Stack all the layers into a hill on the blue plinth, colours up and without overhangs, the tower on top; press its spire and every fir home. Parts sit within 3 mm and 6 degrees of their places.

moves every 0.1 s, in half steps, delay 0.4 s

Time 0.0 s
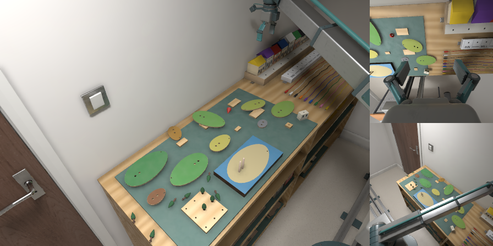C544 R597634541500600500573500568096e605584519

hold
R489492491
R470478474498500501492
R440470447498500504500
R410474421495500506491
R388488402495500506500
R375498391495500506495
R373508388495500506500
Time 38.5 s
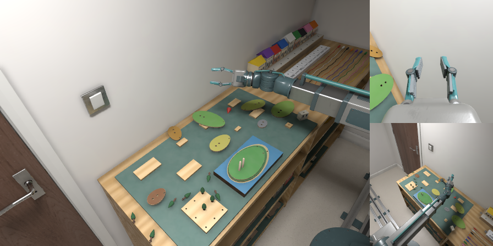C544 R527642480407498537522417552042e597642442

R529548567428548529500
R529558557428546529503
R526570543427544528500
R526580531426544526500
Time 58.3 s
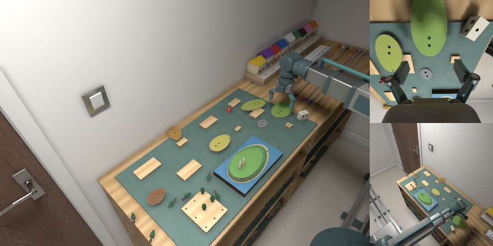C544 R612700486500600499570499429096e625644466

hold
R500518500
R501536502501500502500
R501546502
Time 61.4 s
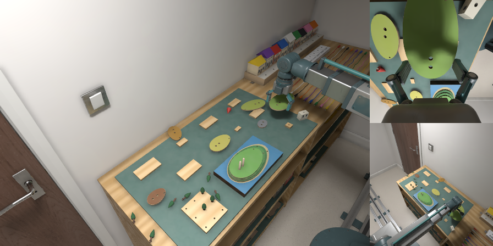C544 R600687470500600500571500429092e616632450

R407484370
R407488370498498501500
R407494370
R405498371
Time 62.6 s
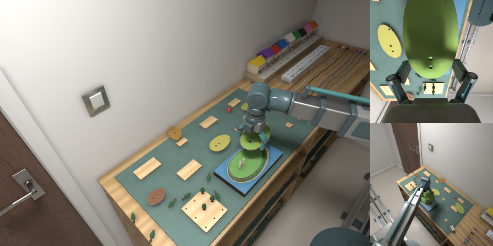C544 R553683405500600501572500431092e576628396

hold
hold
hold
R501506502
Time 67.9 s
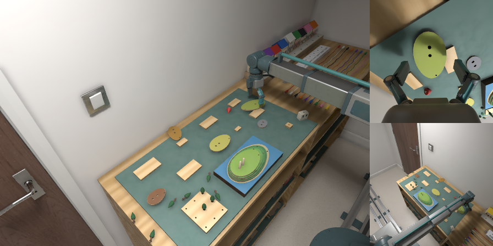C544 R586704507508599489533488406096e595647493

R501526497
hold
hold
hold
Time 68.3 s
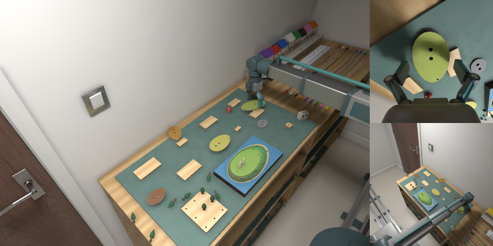C544 R585710507507599489533487406096e595651493

R500500500500500500478
hold
hold
hold
hold
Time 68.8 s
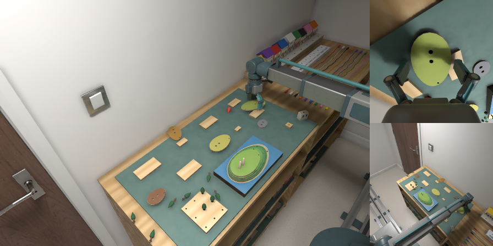C544 R585712507507599489533487406096e595654493

hold
hold
hold
hold
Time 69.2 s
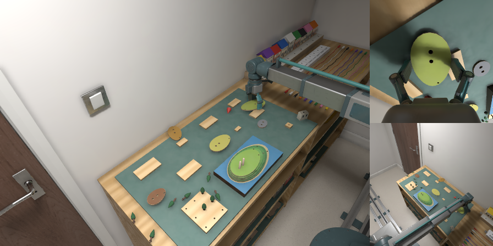C544 R585712507507599489533487406085e595654493

hold
R500474500
R496446498500496500500
R485414486499478503500
R471398469499454506500
R456406453501432509500
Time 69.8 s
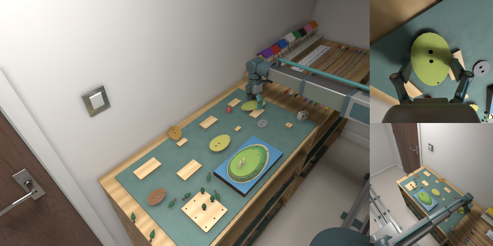C544 R585712507507599489533487406084e595653493

R444422442502420511500
R436440435505412511500
R431452431506410513500
R432460425506410513500
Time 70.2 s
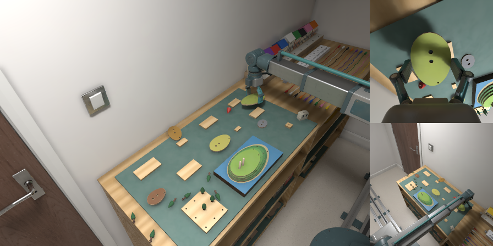C544 R582698504507599490547488413084e594643491

R434468421505410511500
R440472415506410508500
R444474410504408507500
R450478406503408505500
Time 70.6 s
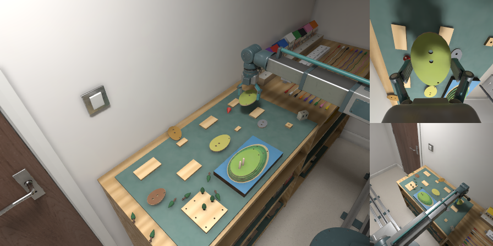C544 R570687491503600497588495453084e585631475

R454482403502408503500
R457484401502408503500
R460486399502408503500
R464488397501408502500
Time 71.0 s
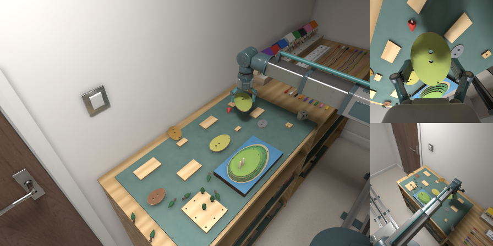C544 R561683478500600500600500498084e580628463

R468492396503410501500
R473494395503410501500
R477496395503408501500
R483498393502408499500
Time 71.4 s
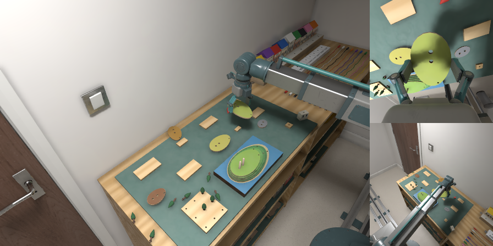C544 R553680459498600502583501556084e574625443

R487500392501408497500
R495504390499408496500
R502506390498408494500
R508510391497408495500
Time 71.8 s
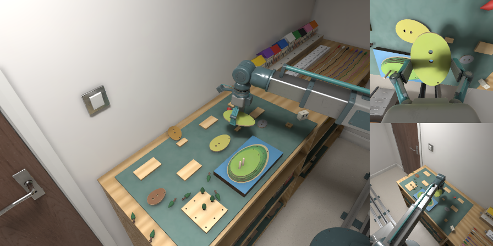C544 R548679441497600502542499591084e571625427

R509512392497410495500
R511518396497410495500
R510526401498412497500
R508538415499428498500
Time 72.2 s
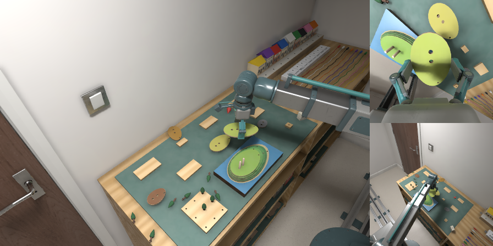C544 R548680425499600501495499600084e571625415

R504544435498448501500
R502534460498472501500
hold
hold
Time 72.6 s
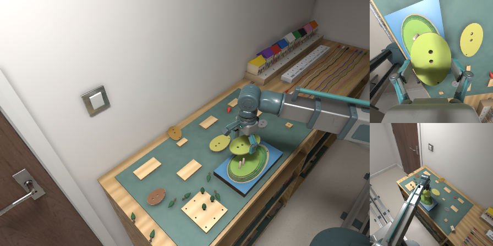C544 R550683407501600500446501584084e572628400

hold
R500506500503500501500
R500514500504498502500
R500520500
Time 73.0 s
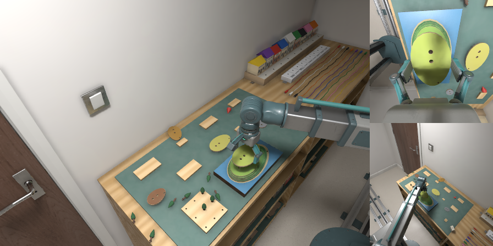C544 R550689400501600500432501573084e573633393

R501524502
R501532502
R500542500
R500548500
R500550500
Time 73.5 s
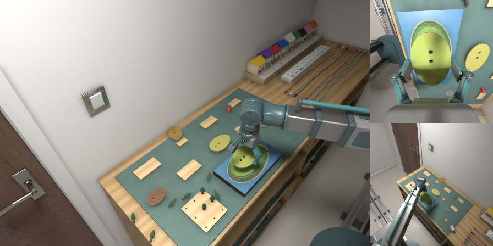C544 R550690400500600501431499573084e574634392

R500536500
hold
hold
hold
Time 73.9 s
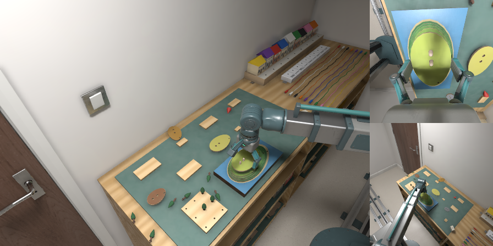C544 R550698400500600501431499573084e574641392

R500500500500500500510
hold
hold
hold
hold
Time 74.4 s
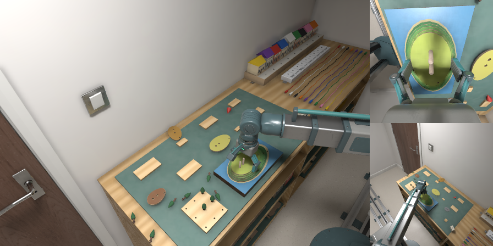C544 R550701400500600501431499573084e574643392

hold
R501472502
R496446508
R478430542
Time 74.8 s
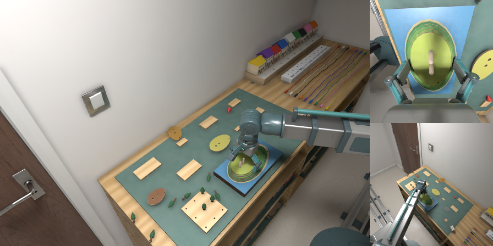C544 R550701400500600501431499573095e574643392

R457436580500496500496
R438462615
R427488634499494498494
R425520638497494499500
R428544633497494499500
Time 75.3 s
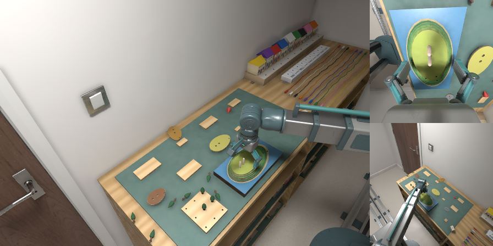C544 R548693404500600501431499572095e571635397

R444568606
R461578575
R480560538501498502500
R491532516
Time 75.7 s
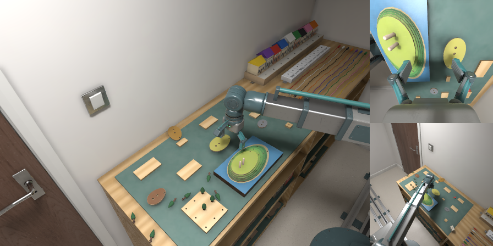C544 R536692426500600500429500570089e557636418

hold
hold
hold
R500520500502502499496
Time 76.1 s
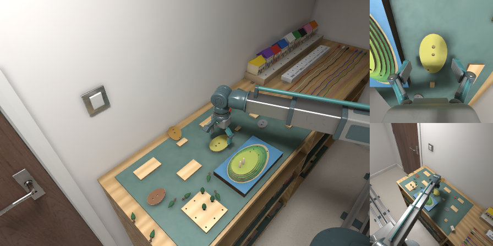C544 R530702438500600499428501569089e552644427

R500538500
R500548500
R500542500
R500526500
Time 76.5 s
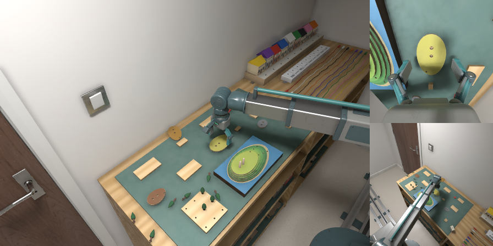C544 R530704439500600500427500569088e552646427

R500512500
hold
hold
R500500500500500500480
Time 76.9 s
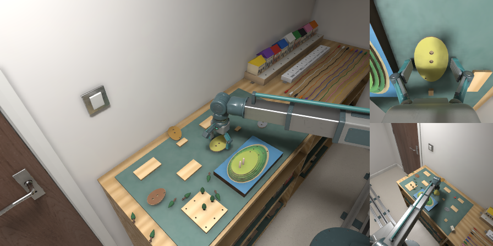C544 R530711439500600500428500569085e552652427

hold
hold
hold
hold
hold
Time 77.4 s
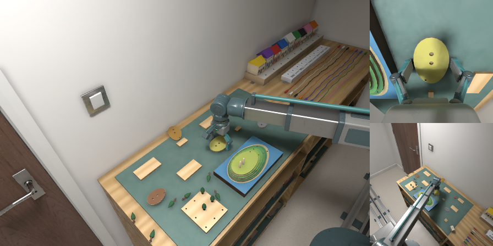C544 R530712439500600500428500569085e552652427

hold
hold
R500478500
R502452499
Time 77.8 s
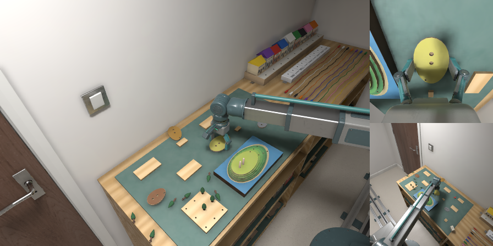C544 R530711439500600500428500569075e552652427

R507418488
R514398474
R528396445
R542404419
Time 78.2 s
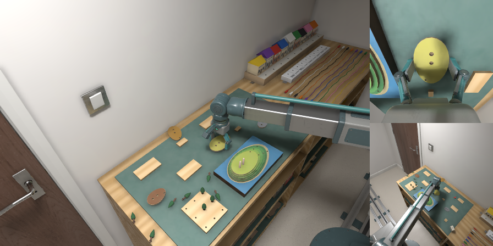C544 R530709439500600500428500569075e552650427

R555426392
R562448381
R564474374
R564492377
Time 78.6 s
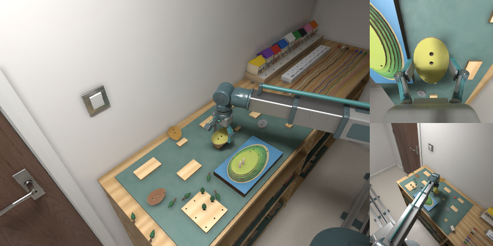C544 R532693433500600500428500569075e554639423

R553512396
R539524423
R523524455
R510514479
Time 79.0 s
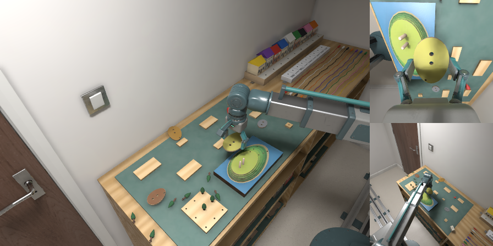C544 R543685413500600501428500569075e564630406

hold
hold
hold
R500506500
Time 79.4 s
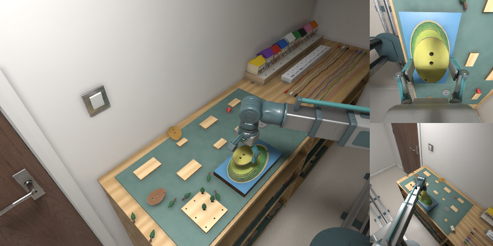C544 R549688400500600500428500569075e573633392

R499512498502498499500
R499518498
R499522498
R500528500
R501534502
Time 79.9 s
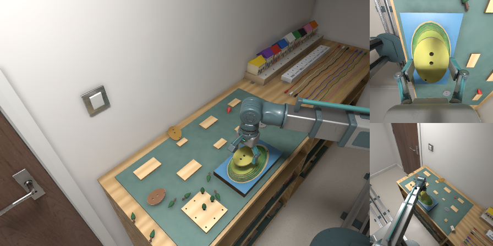C544 R549689400500600500428500569075e573633392

R501540502
R500542500
R500532500
hold
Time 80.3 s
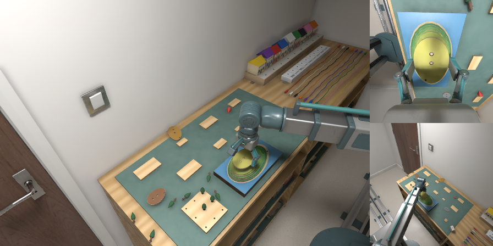C544 R549694400501600501427500569075e572637392

hold
hold
R500500500500500500510
hold
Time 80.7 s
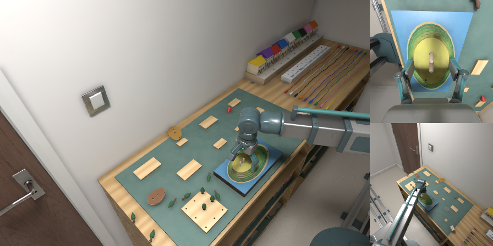C544 R549699400501600501427500569075e572642392

hold
hold
hold
hold
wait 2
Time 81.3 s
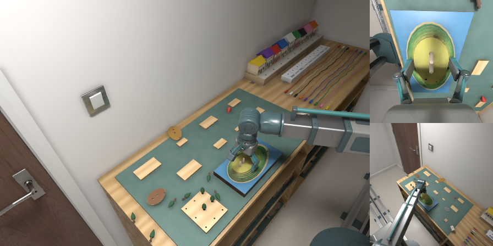C544 R549700400501600501427500569083e572642392

R500476500
R495452503500504500500
R474436522499526503500
R450436544500550507500
R426450565501572509500
R410464578502582511497
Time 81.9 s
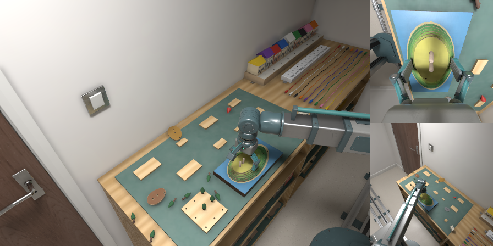C544 R549696400501600501428500569085e572639392

R401478586502584511500
R396486592502586511500
R394494593502586511500
R393500595502586511500
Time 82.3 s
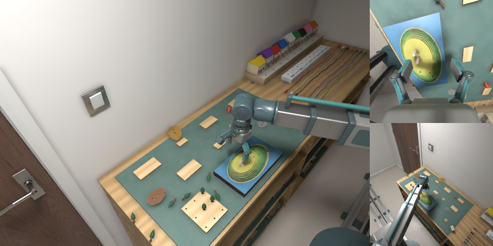C544 R538687409497600502456497590085e564631400

R391506596502586511500
R391508596503586512500
R389514597503586512497
R389518597503586512500
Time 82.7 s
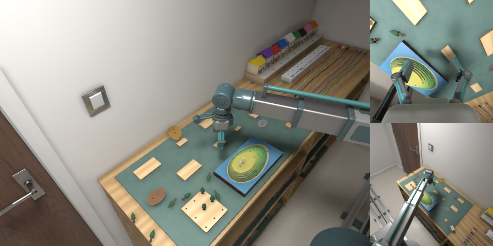C544 R523685423493600505499495600082e552630409

R388528598502586511500
R389536597502584511500
R393548595504584509500
R399560590504578509500
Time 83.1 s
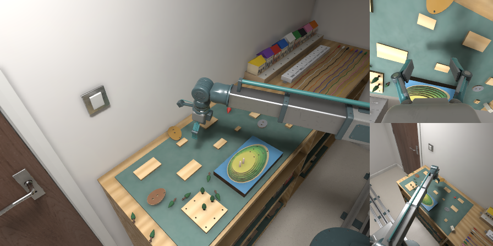C544 R502687441491599512554495584079e530632425

R420570571503558508500
R446572549502536506500
R474552525
R490526510
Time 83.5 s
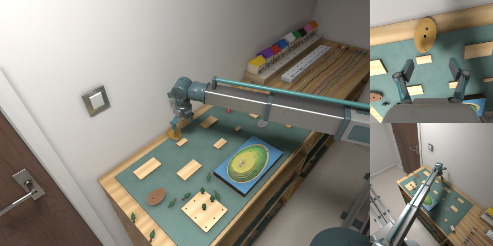C544 R485693456492598517585498553079e515636435

hold
hold
R500500500500500500500
R500500500
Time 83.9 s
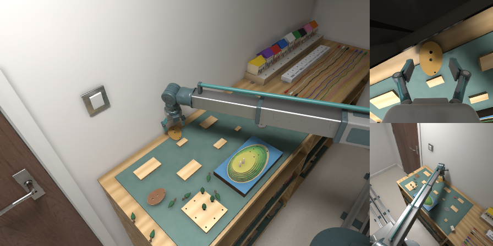C544 R476705464493598519594500534079e503648443

R500510500500500500496
R500526500
R498540501
R498542501
R498534501
hold
